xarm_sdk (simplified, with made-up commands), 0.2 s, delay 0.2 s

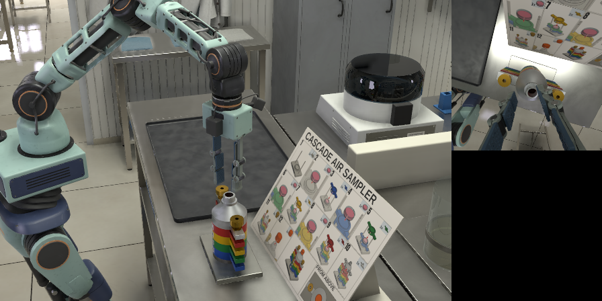R 268 -519 218, 0 1 -100, 20 -98 -1, 42. Base. Camera -413 -1474 910, 51 72 -47, 81 -58 -1
arm.set_servo_cartesian([268.0, -518.8, 218.2, -179.5, -0.2, 11.6])
arm.set_gripper_position(256)
base.move(0.0, 0.0, 0.0)

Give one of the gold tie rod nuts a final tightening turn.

arm.set_servo_cartesian([280.1, -488.3, 216.5, -179.7, -0.4, 28.8])
arm.set_gripper_position(278)
base.move(0.0, -0.1, 0.0)
